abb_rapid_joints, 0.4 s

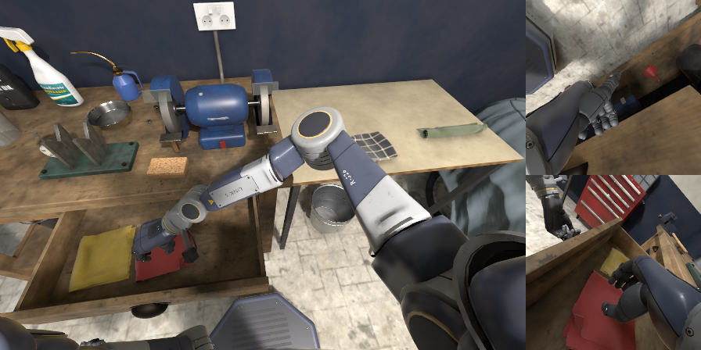R joints -13 80 -118 73 -60 14 141, 318 256 803, -3 21 -98, -17 96 21, 34, tips 15 22 124, 21 71 125, 4 72 125, -13 72 121, -27 73 109. L joints 79 -12 36 86 57 -98 67, 157 435 714, 100 9 1, -1 0 100, 0, tips 64 -96 80, 20 -33 103, 5 -36 101, -8 -31 95, -22 -29 72. Torso joints 547. Base. Head -8 53. Camera 105 -9 1400, 59 -8 -80, -14 -99 0
T_ROB_R: MoveAbsJ [-13.4,80.5,-117.7,73.2,-59.5,14.2,141.1], vmax, fine, tool0;
T_ROB_R: g_MoveTo 34.2;
T_ROB_R: Set_thumb [14.7,22.3,124.2];
T_ROB_R: Set_index [21.1,71.4,125.2];
T_ROB_R: Set_middle [3.8,71.5,125.0];
T_ROB_R: Set_ring [-12.7,71.9,121.4];
T_ROB_R: Set_little [-27.3,73.5,108.9];
T_ROB_L: MoveAbsJ [79.0,-11.9,35.5,86.1,56.5,-97.5,66.9], vmax, fine, tool0;
T_ROB_L: g_MoveTo 0.0;
T_ROB_L: Set_thumb [64.4,-95.6,79.9];
T_ROB_L: Set_index [19.7,-33.4,102.9];
T_ROB_L: Set_middle [5.4,-35.5,100.6];
T_ROB_L: Set_ring [-8.4,-30.7,95.1];
T_ROB_L: Set_little [-22.1,-29.1,72.4];
Set_torso [547.4];
Set_base [0.0,0.0,0.0];
Set_head [-8.0,53.1];

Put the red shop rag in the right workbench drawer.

T_ROB_R: MoveAbsJ [-11.4,71.4,-109.5,67.2,-57.7,20.5,130.4], vmax, fine, tool0;
T_ROB_R: Set_thumb [14.7,22.4,124.2];
T_ROB_R: Set_index [21.1,72.2,125.5];
T_ROB_R: Set_middle [3.8,71.8,124.8];
T_ROB_R: Set_ring [-13.1,71.9,121.7];
T_ROB_L: Set_thumb [64.5,-95.5,79.9];
T_ROB_L: Set_index [19.6,-33.3,102.9];
T_ROB_L: Set_middle [5.4,-35.4,100.5];
T_ROB_L: Set_ring [-8.4,-30.6,95.0];
T_ROB_L: Set_little [-22.2,-29.1,72.5];
